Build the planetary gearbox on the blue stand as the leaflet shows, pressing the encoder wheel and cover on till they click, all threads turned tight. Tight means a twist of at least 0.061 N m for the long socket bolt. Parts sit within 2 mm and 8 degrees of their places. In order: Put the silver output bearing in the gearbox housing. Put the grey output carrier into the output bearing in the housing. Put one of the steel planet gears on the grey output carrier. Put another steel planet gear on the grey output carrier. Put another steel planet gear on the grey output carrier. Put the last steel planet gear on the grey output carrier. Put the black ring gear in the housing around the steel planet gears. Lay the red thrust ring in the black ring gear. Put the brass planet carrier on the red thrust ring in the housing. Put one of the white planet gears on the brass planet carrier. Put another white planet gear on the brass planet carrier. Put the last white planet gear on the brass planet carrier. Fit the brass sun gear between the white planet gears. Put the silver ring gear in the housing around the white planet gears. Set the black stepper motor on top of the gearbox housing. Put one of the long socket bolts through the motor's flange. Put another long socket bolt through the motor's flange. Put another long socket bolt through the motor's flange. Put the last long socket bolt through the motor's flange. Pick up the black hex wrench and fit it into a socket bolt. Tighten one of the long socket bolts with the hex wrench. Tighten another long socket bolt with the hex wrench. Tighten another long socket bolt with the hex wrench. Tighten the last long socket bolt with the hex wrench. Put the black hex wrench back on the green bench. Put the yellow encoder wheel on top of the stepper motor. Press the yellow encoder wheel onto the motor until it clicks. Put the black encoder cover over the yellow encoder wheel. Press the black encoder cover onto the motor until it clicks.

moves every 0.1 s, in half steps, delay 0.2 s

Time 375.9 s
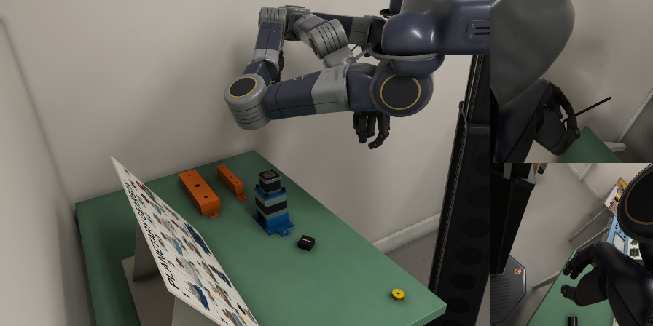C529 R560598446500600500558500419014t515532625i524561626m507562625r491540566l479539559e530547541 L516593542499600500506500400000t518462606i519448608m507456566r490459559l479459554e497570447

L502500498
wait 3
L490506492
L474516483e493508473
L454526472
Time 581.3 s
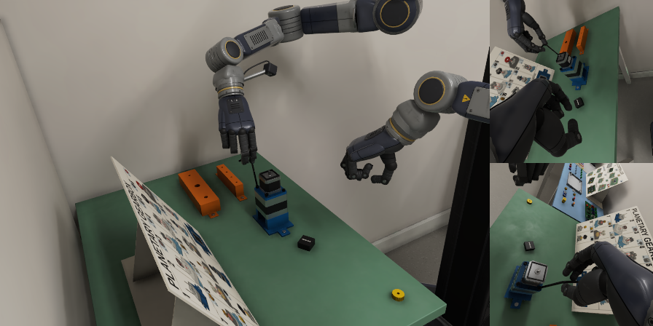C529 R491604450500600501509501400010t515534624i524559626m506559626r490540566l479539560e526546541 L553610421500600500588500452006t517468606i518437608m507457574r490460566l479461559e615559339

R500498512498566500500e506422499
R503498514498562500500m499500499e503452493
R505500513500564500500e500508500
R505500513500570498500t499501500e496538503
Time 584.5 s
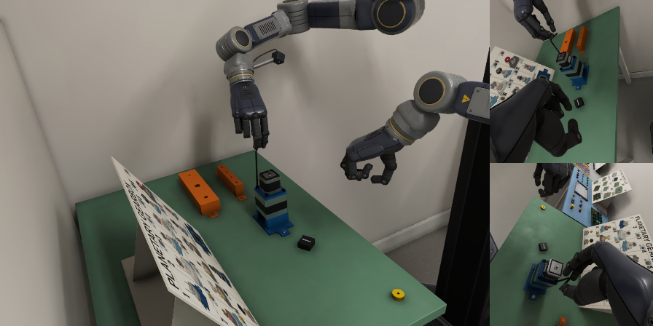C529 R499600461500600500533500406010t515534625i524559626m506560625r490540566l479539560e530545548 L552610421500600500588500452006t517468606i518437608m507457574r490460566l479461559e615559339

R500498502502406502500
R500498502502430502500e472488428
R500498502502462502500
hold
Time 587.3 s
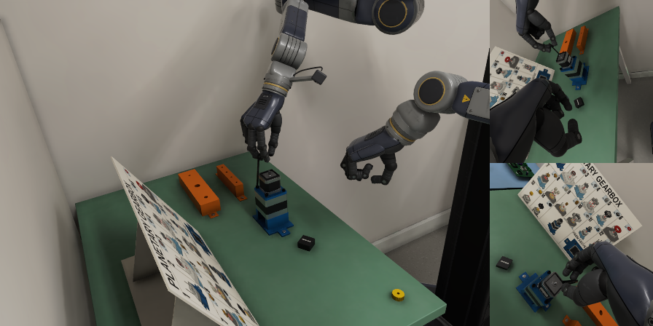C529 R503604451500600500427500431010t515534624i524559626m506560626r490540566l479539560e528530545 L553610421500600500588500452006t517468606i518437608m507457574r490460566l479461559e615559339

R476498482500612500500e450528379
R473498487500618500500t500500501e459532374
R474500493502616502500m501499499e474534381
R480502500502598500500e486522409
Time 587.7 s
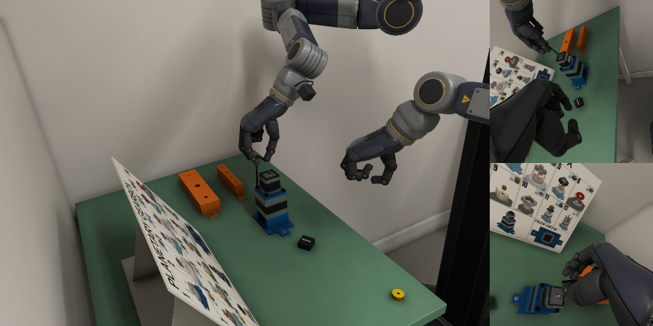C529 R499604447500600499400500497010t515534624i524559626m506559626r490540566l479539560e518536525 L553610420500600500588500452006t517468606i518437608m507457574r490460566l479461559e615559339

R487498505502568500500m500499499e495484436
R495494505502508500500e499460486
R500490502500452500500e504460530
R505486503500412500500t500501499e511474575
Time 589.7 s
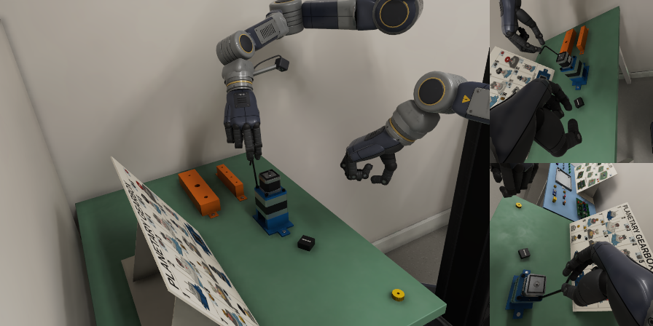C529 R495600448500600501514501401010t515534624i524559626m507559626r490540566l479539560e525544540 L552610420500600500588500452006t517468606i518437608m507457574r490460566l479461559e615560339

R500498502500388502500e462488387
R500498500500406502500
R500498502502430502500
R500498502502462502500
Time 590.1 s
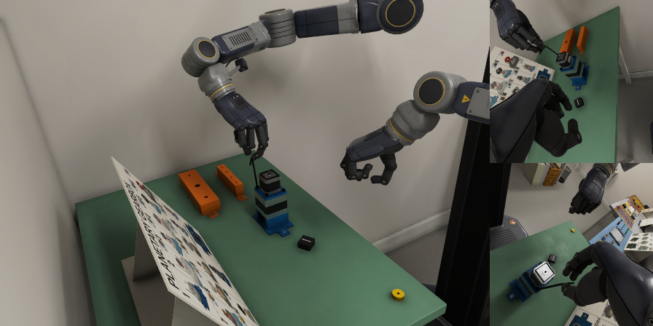C529 R495600448500600499582499443010t515534624i524559626m507559626r490540566l479539560e517546521 L552610420500600500588500452006t517468606i518437608m507457574r490460566l479461559e615560339

hold
hold
hold
hold
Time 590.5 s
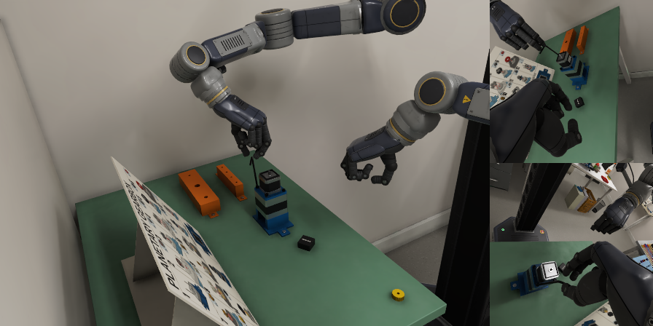C529 R495600448500600499596500473010t515534624i524559626m507559626r490540566l479539560e515545511 L553610420500600500588500452006t517468606i518437608m507457574r490460566l479461559e615560339

R502504500502496500500
R502510500500492500500
R502516500500494500500
R502518502500504500500
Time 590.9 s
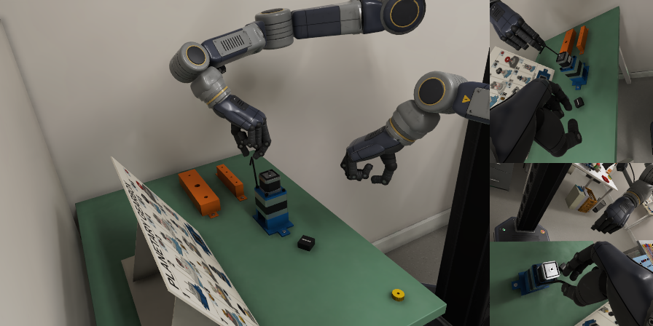C529 R495600448500600500596500473010t515534624i524559626m507559626r490540566l479539560e515545510 L553610420500600500588500452006t517468606i518437608m507457574r490460566l479461559e615560339

R504512501500530500500e503508524
R504504501500558500500e512506561
R501498504500588502500
R495498505500608502500e531510606
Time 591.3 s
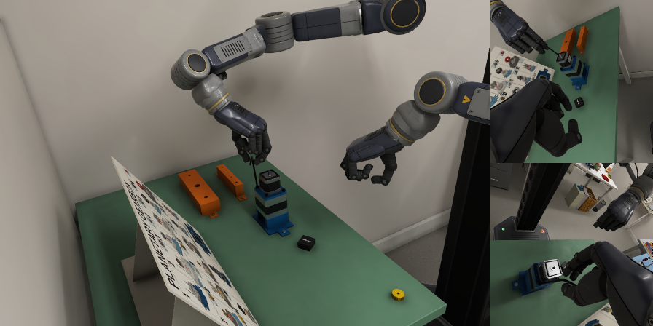C529 R495604448500600500594500467010t515534624i524559626m507559626r490540566l479539560e515547512 L553610420500600500588500452006t517468606i518437608m507457574r490460566l479461559e615560339

R487498509498618500500e540498608
R484498511498618500500e544486599
R488496513498606500500t500501500e540470580
R493496514498594502500e529446553
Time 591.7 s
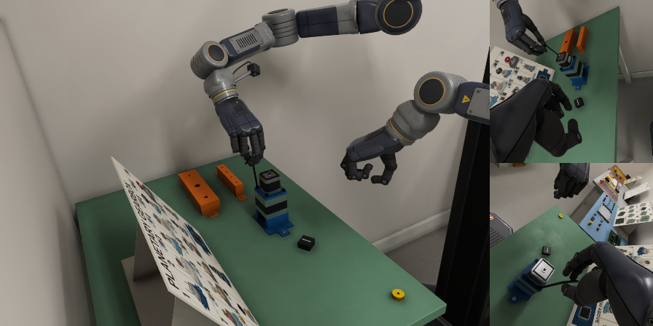C529 R493604449500600502546501411010t515534624i524559626m507560626r490540566l479539560e521548533 L553610421500600500588500452006t517468606i518437608m507457574r490460566l479461559e615560339

R494498513498584502500m500499499e521424533
R496498513498574500500e513418512
R500498512498564500500m499499499e508424498
R502498512498560500500e503460493
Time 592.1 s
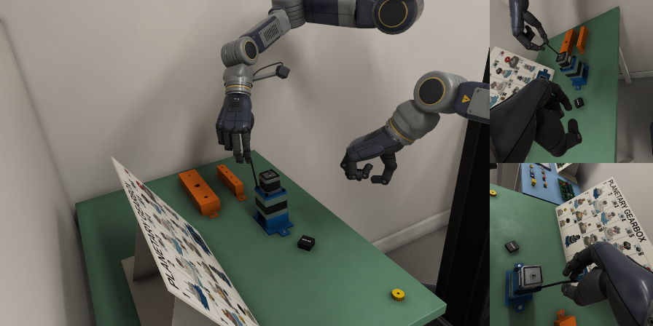C529 R491604452500600501476501403010t515534624i524559626m507560626r490540566l479539560e528536545 L553610421500600500588500452006t517468606i518437608m507457574r490460566l479461559e615560339

R504500511500562500500e501510506
R505500513500570500500e498554509
R503498516500574500500e491554498
R505496515500580502500e478532472
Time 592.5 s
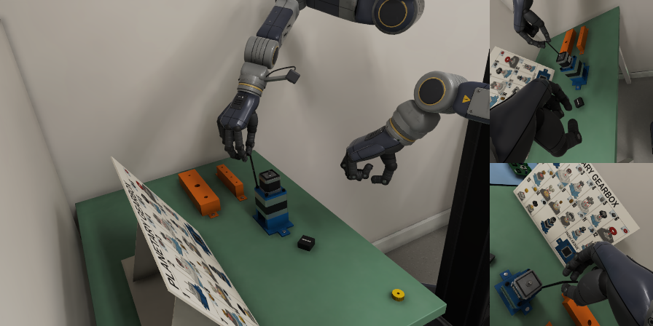C529 R491604455500600501435501424010t515534624i524559626m506559625r490540566l479539560e529528546 L553610420500600500588500452006t517468606i518437608m507457574r490460566l479461559e615560339

R511498514500596502500m501500500e464522450
R517500513500608500500e452526422
R520500510502616500500e450528402
R522500508502614500500m500499501e457532394
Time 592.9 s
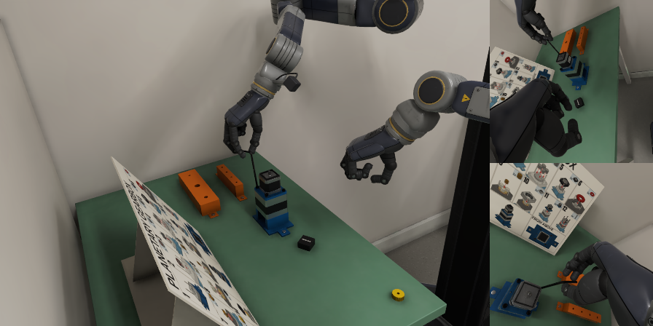C529 R492604458500600500403500476010t515534624i524559626m506559625r490540566l479539560e526536542 L553610421500600500588500452006t517468606i518437608m507457574r490460566l479461559e615559339

R522498506502598500500e469510404
R521498502504568499500e480474429 Le502496500
R515496501504508499500e493450477
R508492500502452500500t501501500m500499499e509456527
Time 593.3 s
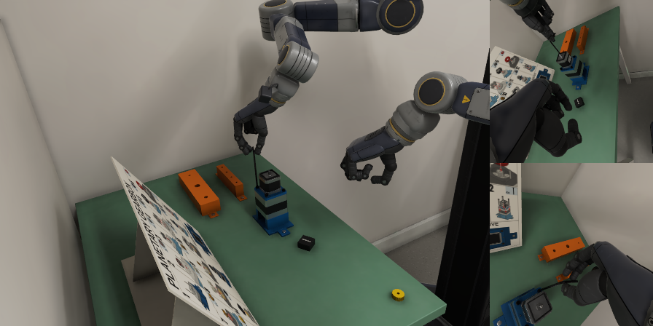C529 R495604459499600499416500553010t515534624i524559626m507559626r490540566l479539560e517541523 L552610420500600500588500452006t517468606i518437608m507457574r490460566l479461559e615559339

R505484503500414498500t500501500m500500499e526474579
R507480503500392498500e542478608
R506484501500384500500t500499500e555476612
R506492501500386500500e563476602
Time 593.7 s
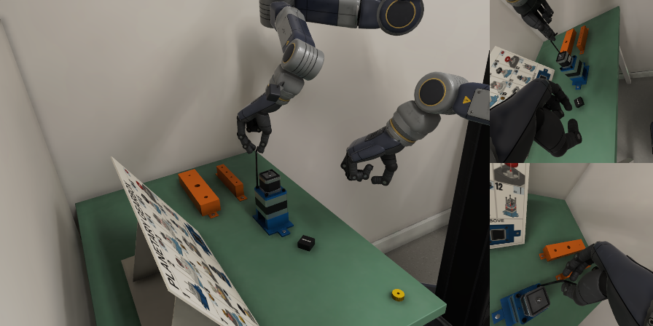C529 R497603459500600500405500532009t515535624i524559626m506558625r490540566l479539560e519533527 L553610420500600500588500452006t517468606i518437608m507457574r490460566l479461559e615560339

R506494501500402500500e556480577
R504496501498420500500
R502498502498428500500
R502498502498432500500
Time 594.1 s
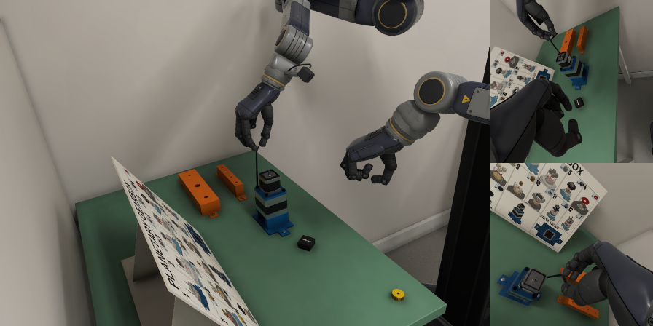C529 R499600460500600501412501453010t515534624i524559626m507559625r490540566l479539560e531527547 L553610421500600500588500452006t517468606i518437608m507457574r490460566l479461559e615560339

R500496502498438500500
R500498502498442500500e504526509
R502498502500442500500e500538510
R502498502500434500500
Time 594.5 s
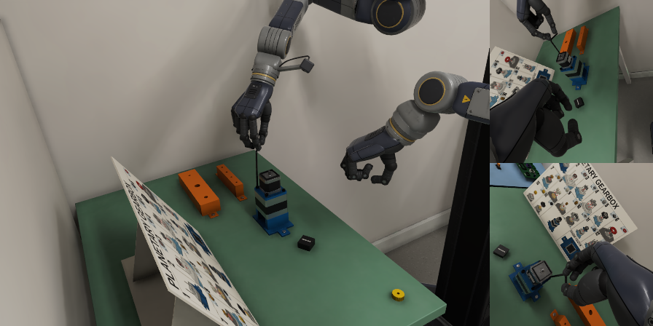C529 R499600460500600501446501416010t515534624i524559626m507559625r490540566l479539560e536525553 L553610420500600500588500452006t517468606i518437608m507457574r490460566l479461559e615560339

R502498502500426500500e486574491
R502500502500420498500
R503500504500408500500e460548451
R503500504500392500500
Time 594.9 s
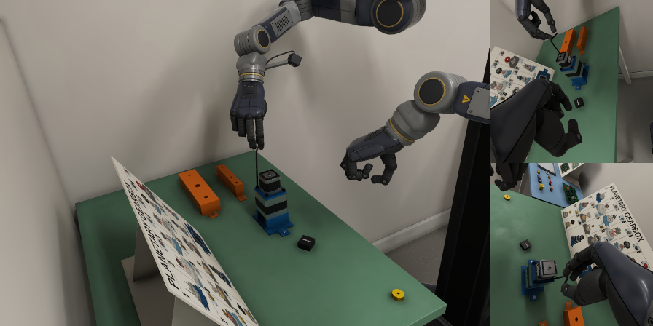C529 R499600461500600501491501400010t515534624i524559626m507559625r490540566l479539560e535537554 L553610421500600500588500452006t517468606i518437608m507457574r490460566l479461559e615560339

R501498504500384500500e439510408
R500498502500384500500
R498498502502398502500e452490401
R500498502502418502500
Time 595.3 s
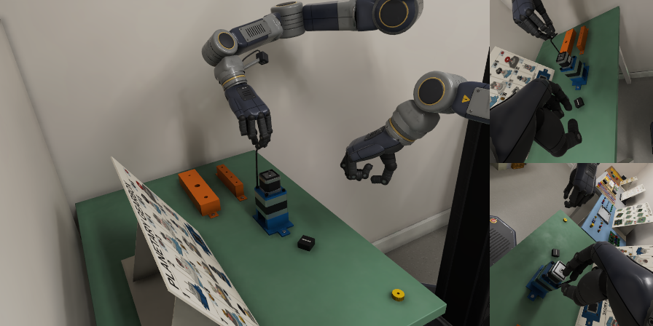C529 R499600461500600500563500422010t515534624i524559626m507559625r490540566l479539560e525545540 L552610421500600500588500452006t517468606i518437608m507457574r490460566l479461559e615560339

R500498502502450502500
hold
hold
hold
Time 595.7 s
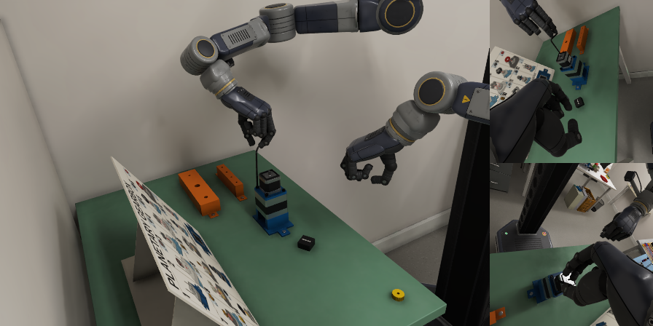C529 R498600461500600499596500471010t515534624i524559626m507559625r490540566l479539560e518544525 L552610420500600500588500452006t517468606i518437608m507457574r490460566l479461559e615560339

R502504500500494500500
R502510500500490500500
R502516500
R502518502500504500500e500504498
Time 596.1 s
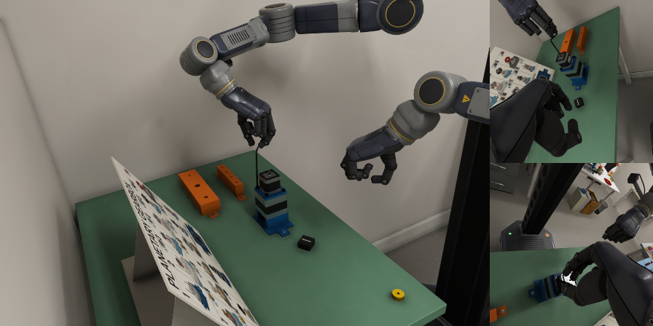C529 R498601462500600500597500474010t515534624i524559626m507559625r490540566l479539560e518544524 L553610421500600500588500452006t517468606i518437608m507457574r490460566l479461559e615560339

R502510502500528502500e506506519
R504502499500558502500e518510549
R510500498500588500500e532510577
R517498495498608500500e548506599
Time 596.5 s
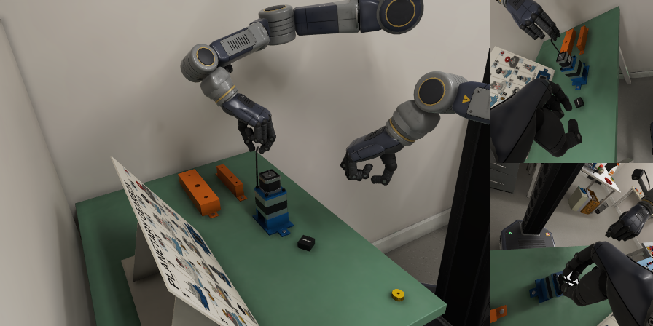C529 R498604462500600501595500468010t515534624i524559626m507559625r490540566l479539560e518545525 L552610420500600500588500452006t517468606i518437608m507457574r490460566l479461559e615559339

R522498488498616500500e556498597
R523498483498614500500t500501500e552482579
R518496480498596500500
R513496481498578502500e522448528
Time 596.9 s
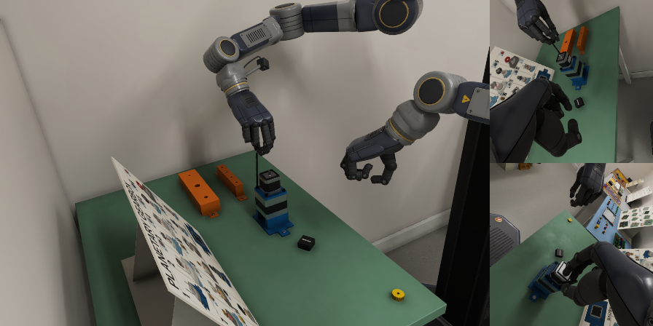C529 R501604460500600501548501412010t515534624i524559626m507559625r490540566l479539560e528546544 L552610421500600500588500452006t517468606i518437608m507457574r490460566l479461559e615560339

R509498482498570502500e507422505
R509500484498566500500
R507500484498560500500e491438477
R505498485500554500500m499500500e488480480
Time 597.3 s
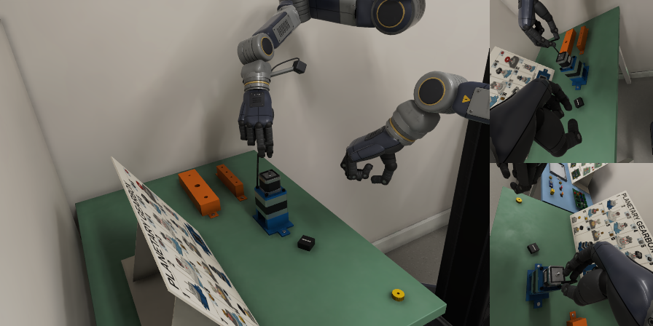C529 R503604456500600501486501401010t515534624i524559626m507560625r490540566l479539560e533534551 L553610420500600500588500452006t517468606i518437608m507457574r490460566l479461559e615560339

R503498485500554500500e485514485
R501500485500556500500
R497498484498566500500
R492498481498578502500
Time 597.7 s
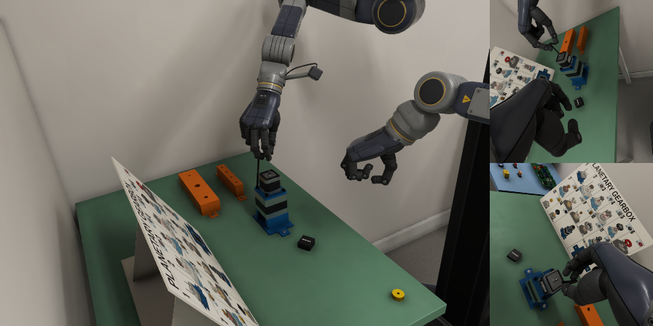C529 R504604453500600501447501415010t515534624i524559626m506560625r490540566l479539560e531527548 L553610420500600500588500452006t517468606i518437608m507457574r490460566l479461559e615559339

R488498480500586502500m501499500e452536424
R482498479500600500500e447528394
R476498480500612500500e449526374
R475498487502618502500t501501500e460530367
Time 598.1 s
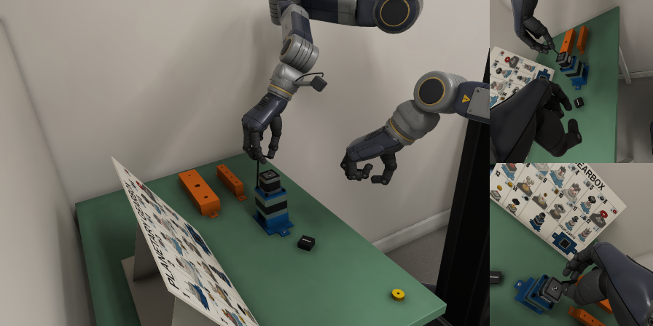C529 R502604449500600500410500456010t515534624i524559626m506560625r490540566l479539560e524535538 L553610421500600500588500452006t517468606i518437608m507457574r490460566l479461559e615560339

R475498495502616502500e474528379
R480500500502598500500e487522405
R487500505502568500500e494492436
R494496503502508500500e498474488
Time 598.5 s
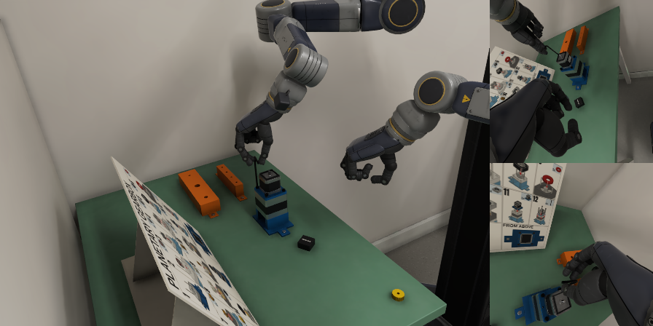C529 R496604446499600500408500538010t515534625i524559626m507560626r490540566l479539560e515541513 L552610420500600500588500452006t517468606i518437608m507457574r490460566l479461559e615559339

R500490502500452500500e503470536
R504484501500412500500e510476580
R505482503500390500500t499500500e521482606
R507484503500384498500e532482612
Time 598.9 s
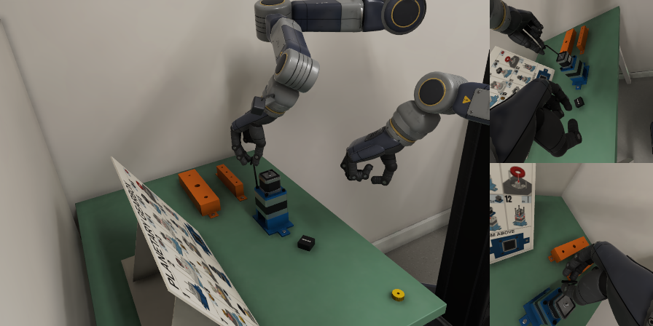C529 R494603446500600500412500548009t516535625i524559626m507559625r490540566l479539560e515538510 L553610420500600500588500452006t517468606i518437608m507457574r490460566l479461559e615560339

R507490503500386500500e540486610
R506494501498400500500e540490588
R504498501498414500500
R504500501500420500500
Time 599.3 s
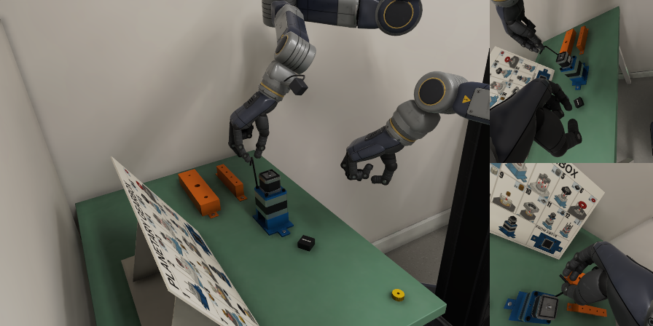C529 R495601446500600501405500468009t515535625i524559626m507559625r490540566l479539560e521533532 L553610421500600500588500452006t517468606i518437608m507457574r490460566l479461559e615560339

R502498502500426500500e518494531
R501498504498434498500
R500496502498436498500
R502498502498434500500e499548504
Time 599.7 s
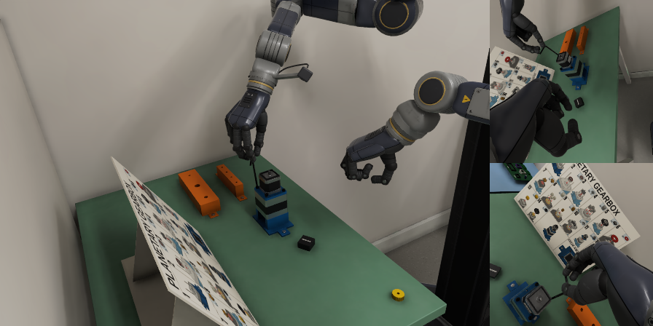C529 R496601447500600502441501419009t515535625i524559626m507559625r490540566l479539560e527532542 L553610420500600500588500452006t517468606i518437608m507457574r490460566l479461559e615560339

R503500504498430500500e495550493
R503500504500426500500
R502498502500418500500e478544460
R500498502500402500500
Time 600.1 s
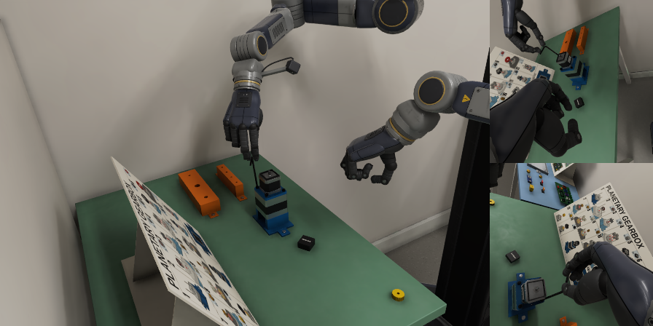C529 R495600447500600501486500401009t515535625i524559626m507559625r490540566l479539560e527540544 L553610421500600500588500452006t517468606i518437608m507457574r490460566l479461559e615559339

R501498504500388500500e458518408
R501500504500382500500
R500498502500390502500e464488389
R500498502502408502500
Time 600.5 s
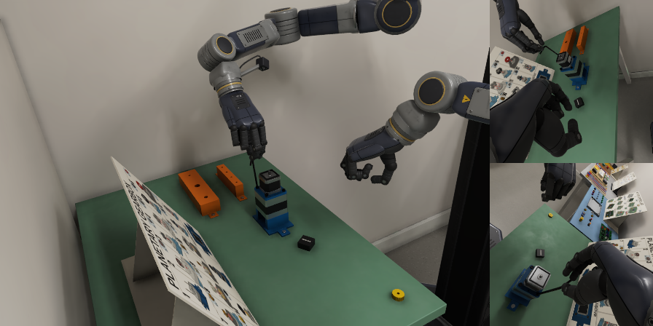C529 R495600448500600500555500416009t515535625i524559626m507559625r490540566l479539560e521548531 L552610421500600500588500452006t517468606i518437608m507457574r490460566l479461559e615560339

R500496502502434502500
R500498502502466500500
hold
hold
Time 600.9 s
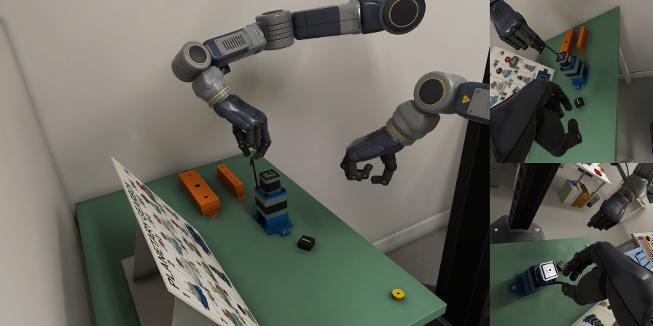C529 R495600448500600499595500469009t515535625i524559626m507559625r490540566l479539560e515546512 L553610420500600500588500452006t517468606i518437608m507457574r490460566l479461559e615560339

R502500502
hold
R502502500500498502500
R502506500500494502500
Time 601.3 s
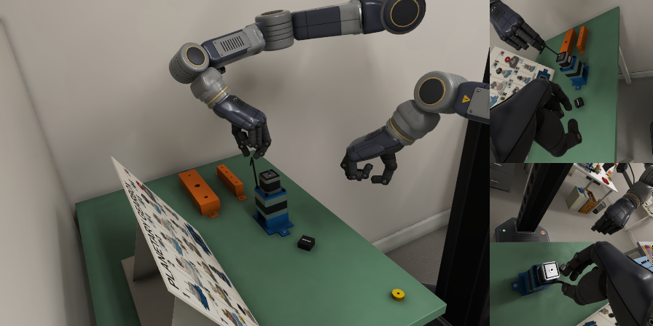C529 R495600448500600500596500474009t515535625i524559626m507559625r490540566l479539560e515546510 L553610421500600500588500452006t517468606i518437608m507457574r490460566l479461559e615560339

R500512500
R500516502500498500500
R502516502500510500500e501504504
R506508499500536500500e504504532
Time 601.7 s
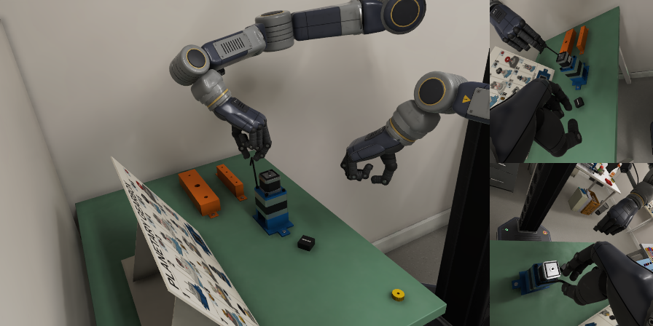C529 R495602448500600500597500476009t515535625i524559626m507559625r490540566l479539560e515546509 L553610420500600500588500452006t517468606i518437608m507457574r490460566l479461559e615560339

R504500501500566502500e511510565
R501498504500592502500
R493498505498608500500e533512604
R487498509498614500500e538500601
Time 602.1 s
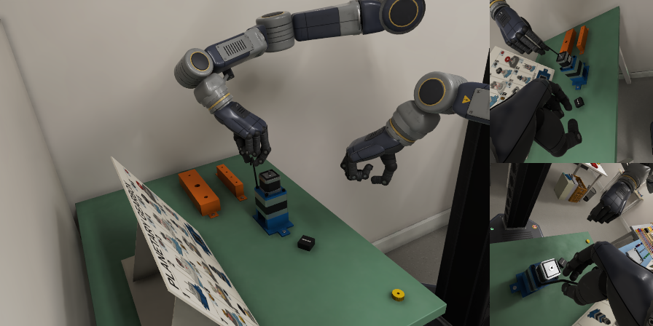C529 R495604448499600501588501452009t515535625i524559626m507559625r490540566l479539560e516548517 L553610420500600500588500452006t517468606i518437608m507457574r490460566l479461559e615560339

R486498511498608500500t501500500e537490584
R488498511500590498500m499500500e531478563
R492496510501574496500
R494496509503566495500
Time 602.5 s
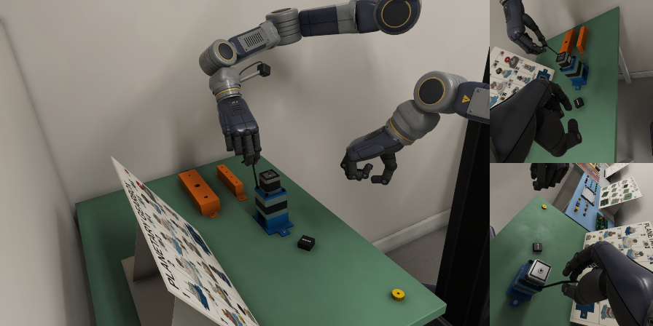C529 R492604450500600501526501403010t515534625i524559626m507559625r490540566l479539560e524548538 L553610421500600500588500452006t517468606i518437608m507457574r490460566l479461559e615560339

R496498509503564493500
R496498511500564492500e506452509
R498498513500564492500t500500499m501500499e505442505
R500498512501564496500e504438499
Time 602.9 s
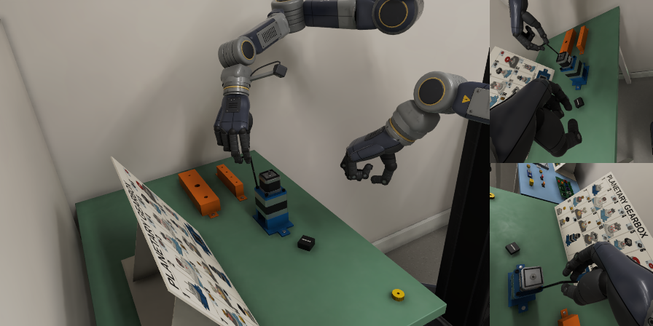C529 R490604452505600502474503404010t515534625i524559626m506559626r490540566l479539560e528541545 L552610420500600500588500452006t517468606i518437608m507457574r490460566l479461559e615560339

R502498512500564498500e502440491
R502498512500564498500
R504498511500566498500t501502500e494494489
R506498511500566500500e490520492
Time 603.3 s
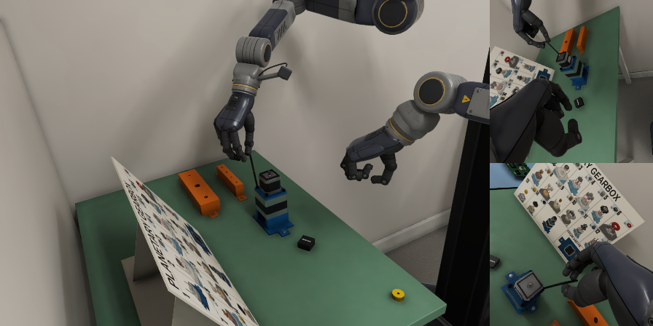C529 R490604454509600499433505426012t515533624i524559626m507560625r490540566l479539560e529528545 L552610420500600500588500452006t517468606i518437608m507457574r490460566l479461559e615560339

R505498513500566500500m499498500e487516484
R507498513500564500500t502503500m499497500e482508471
R508500511500564500500t502504500e479506465
R510500508500564500500t503505499m499496499e476508460
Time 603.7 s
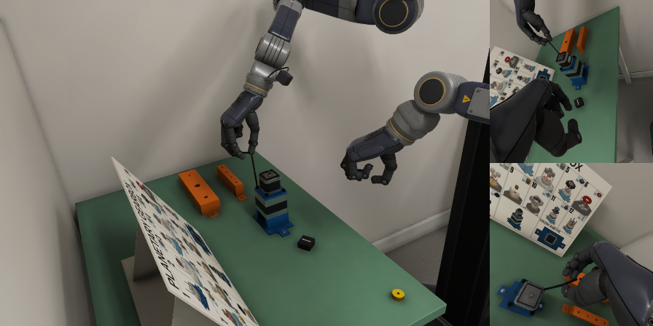C529 R491604457508599494406506466013t514532625i524559626m507561626r490540566l479539560e527528543 L553610421500600500588500452006t517468606i518437608m507457574r490460566l479461559e615560339

R512500508502564500500e474506452
R512500508502564498500t505506499m499495498e474510452
R512498508500566498500t505507499e476514452
R514500507500566500500t506507499m500494498e477510447
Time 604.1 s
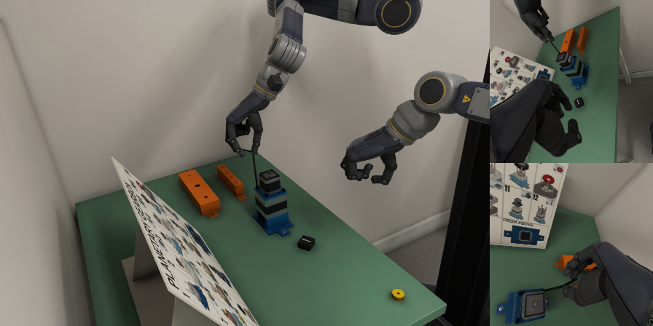C529 R492604459505599491401506513014t512532625i524559626m506562626r490540566l479539560e523529535 L553610420500600500588500452006t517468606i518437608m507457574r490460566l479461559e615560339

R516500507502564500500t507508498m500494497e480498441
R515500505502564498500t508509498m499493497e483500444
R513500504500544500500e489508465
R511500502501492504500t509510498m498492497e500500502
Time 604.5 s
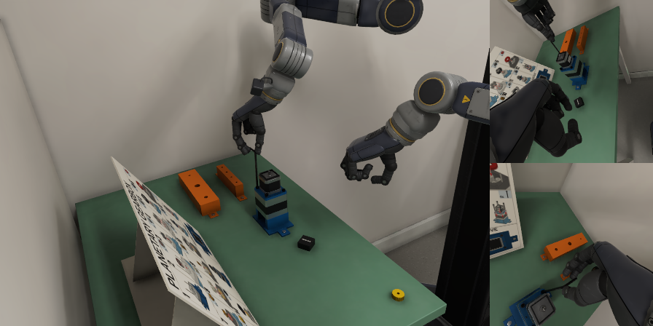C529 R494604460501599489418507557014t512531625i524559626m507562627r490540566l479539560e518530524 L553610420500600500588500452006t517468606i518437608m507457574r490460566l479461559e615560339

R507498503501444506500t506508498m499493497e512494540
R505496503502422508500
R503498504496420509500t502506498
R500500510483424509500t500505498
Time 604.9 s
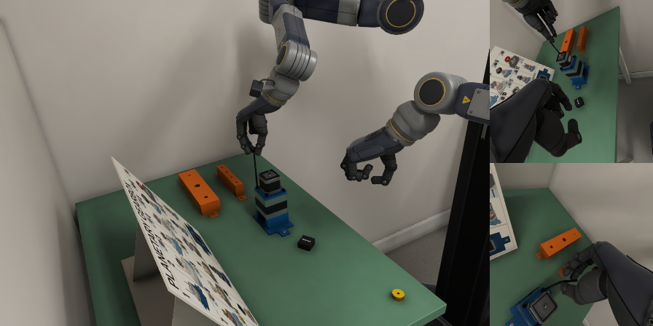C529 R496604460499599490417505556009t519535625i524559626m506559625r490540566l479539560e518530525 L553610420500600500588500452006t517468606i518437608m507457574r490460566l479461559e615559339

R499498515479440508500t498504498m500497498e559500603
R500496510487468507500t497502499m501499499
R500496502494490503500t496500500
Rm501500500
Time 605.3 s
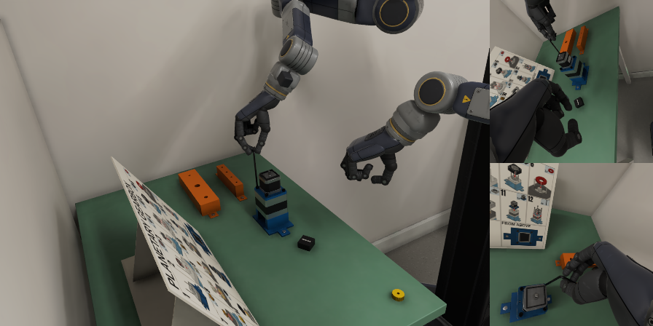C529 R496605461500598481400501507003t520539623i524559626m505556624r490540566l479539560e528529544 L553610421500600500588500452006t517468606i518437608m507457574r490460566l479461559e615560339

R502498498t497499500m500501500
Rt498498501
Rt498498501m500502501
R504498501t499497501m500502501
